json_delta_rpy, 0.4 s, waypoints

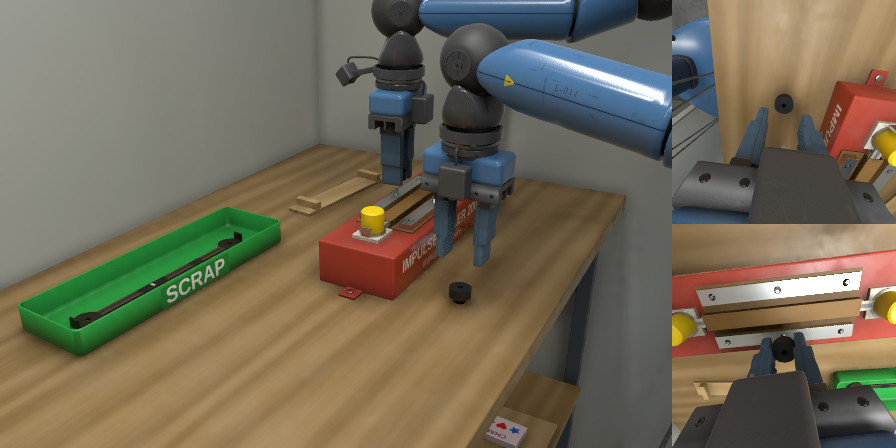R 557 50 104, -1 0 -100, -10 100 0, 25. L 402 174 72, 0 0 -100, 100 -2 0, 37. Camera 122 881 428, 50 -77 -40, -84 -54 -1

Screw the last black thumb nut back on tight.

{"right": {"position": {"x": -0.2, "y": 0.1, "z": -4.0}, "rotation": {"roll": 0.4, "pitch": -0.4, "yaw": 9.3}, "grip": 0.00}, "left": {"position": {"x": -0.2, "y": 0.1, "z": -20.0}, "rotation": {"roll": -0.1, "pitch": 0.0, "yaw": 2.0}}}
